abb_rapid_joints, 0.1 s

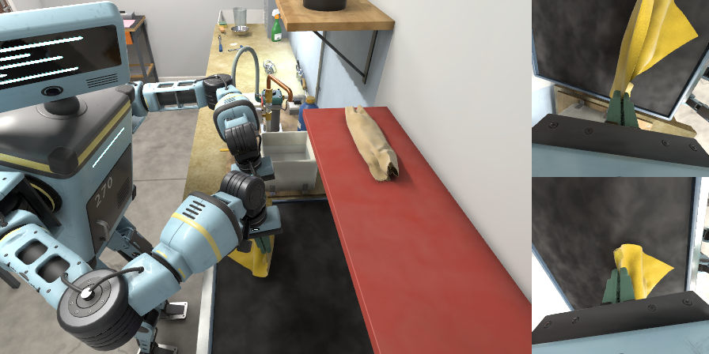R joints 109 33 -86 93 -97 87 -39, 551 -154 108, 22 3 -97, -96 -15 -23, 2. L joints 110 13 -87 87 81 -92 -8, 524 21 111, 23 4 -97, -96 -14 -23, 2. Torso joints 483. Base. Camera 590 -599 746, -6 74 -67, 100 9 0
T_ROB_R: MoveAbsJ [108.7,33.4,-86.4,93.1,-97.4,87.1,-39.3], vmax, fine, tool0;
T_ROB_R: g_MoveTo 2.3;
T_ROB_L: MoveAbsJ [110.0,13.4,-87.3,87.1,80.6,-92.0,-8.2], vmax, fine, tool0;
T_ROB_L: g_MoveTo 2.4;
Set_torso [482.8];
Set_base [0.0,0.0,0.0];

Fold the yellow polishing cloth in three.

T_ROB_R: MoveAbsJ [108.4,32.7,-86.5,91.8,-97.7,86.8,-39.9], vmax, fine, tool0;
T_ROB_R: g_MoveTo 5.2;
T_ROB_L: MoveAbsJ [109.7,13.5,-87.7,86.9,79.8,-91.4,-9.0], vmax, fine, tool0;
T_ROB_L: g_MoveTo 0.0;
